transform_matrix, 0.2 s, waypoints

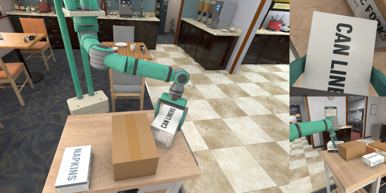R 785 161 954, 12 -21 -97, -87 -49 0, 128. Camera 1160 -295 1546, -64 49 -59, 56 82 7
matrix: 0.474 -0.872 0.121 0.785 -0.846 -0.489 -0.212 0.161 0.244 -0.002 -0.970 0.954; gripper: 0.128

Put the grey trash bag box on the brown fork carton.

matrix: 0.474 -0.872 0.121 0.785 -0.846 -0.489 -0.212 0.160 0.244 -0.002 -0.970 0.966; gripper: 0.113
